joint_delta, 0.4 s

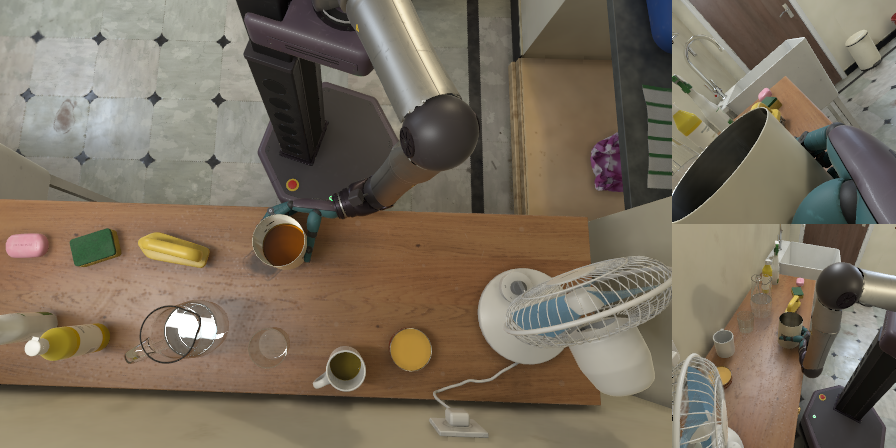R joints 52 81 -6 102 -90 73 -95, 68 -444 66, -27 -94 -23, -96 27 1, 96, tips 13 -17 121, 21 107 124, 3 102 125, -13 101 121, -28 97 106. Torso joints 779. Camera 222 -519 976, -6 16 -99, 94 33 -1

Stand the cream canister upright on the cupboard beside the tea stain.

R500499500501500500499500t503489493i500511493m501517492r501517493l501514491
